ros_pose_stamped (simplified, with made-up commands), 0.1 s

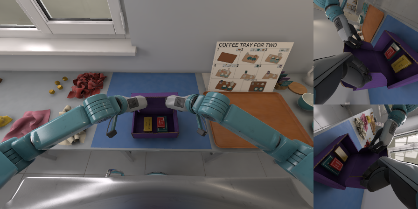R 427 -81 959, 52 -12 -84, 29 96 4, 0, tips 15 40 123, 21 51 124, 5 54 122. L 425 85 958, 52 14 -84, -32 95 -5, 0, tips 17 -39 123, 20 -51 124, 5 -50 123. Base. Head 0 56. Camera 115 0 1427, 56 0 -83, 0 -100 0
right_pose: {position: {x: 0.4275, y: -0.0809, z: 0.9586}, orientation: {x: 0.146, y: 0.949, z: -0.021, w: 0.279}}
right_gripper: {position: 0.0000}
right_thumb: {thumb_x: 0.0153, thumb_y: 0.0399, thumb_z: 0.1229}
right_index: {index_x: 0.0206, index_y: 0.0512, index_z: 0.1243}
right_middle: {middle_x: 0.0049, middle_y: 0.0538, middle_z: 0.1224}
left_pose: {position: {x: 0.4249, y: 0.0848, z: 0.9582}, orientation: {x: -0.164, y: 0.946, z: 0.024, w: 0.278}}
left_gripper: {position: 0.0000}
left_thumb: {thumb_x: 0.0168, thumb_y: -0.0389, thumb_z: 0.1227}
left_index: {index_x: 0.0204, index_y: -0.0509, index_z: 0.1243}
left_middle: {middle_x: 0.0046, middle_y: -0.0503, middle_z: 0.1226}
base: {forward: 0.0000, left: 0.0000, turn_left: 0.000}
head: {pan: 0.000, tilt: 0.980}

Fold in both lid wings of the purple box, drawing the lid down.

right_pose: {position: {x: 0.4282, y: -0.0808, z: 0.9577}, orientation: {x: 0.144, y: 0.949, z: -0.024, w: 0.280}}
right_thumb: {thumb_x: 0.0191, thumb_y: 0.0681, thumb_z: 0.1087}
right_index: {index_x: 0.0191, index_y: 0.0303, index_z: 0.1124}
right_middle: {middle_x: 0.0049, middle_y: 0.0508, middle_z: 0.1206}
left_pose: {position: {x: 0.4256, y: 0.0849, z: 0.9563}, orientation: {x: -0.162, y: 0.947, z: 0.028, w: 0.278}}
left_thumb: {thumb_x: 0.0171, thumb_y: -0.0657, thumb_z: 0.1090}
left_index: {index_x: 0.0190, index_y: -0.0311, index_z: 0.1131}
left_middle: {middle_x: 0.0050, middle_y: -0.0462, middle_z: 0.1209}
base: {forward: 0.0000, left: 0.0001, turn_left: 0.000}
